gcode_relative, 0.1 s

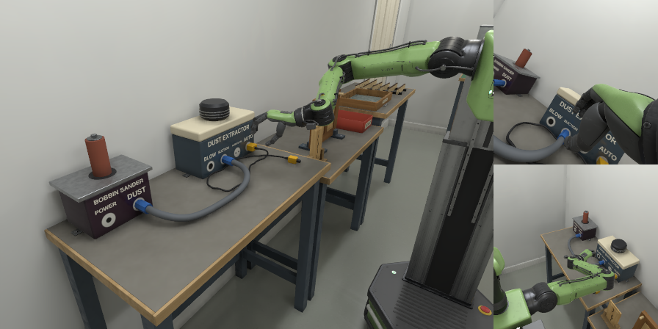R 424 -632 167, 25 -53 -81, 22 -79 58, 49, tips 15 15 124, 21 79 125, 4 79 125, -13 79 121. Base. Camera 1278 -45 556, -72 -55 -43, -60 80 -1

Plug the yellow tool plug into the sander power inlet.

G91 G1 X8.0 Y-8.6 Z-11.2 A1.3 B0.6 C4.4 S48.2
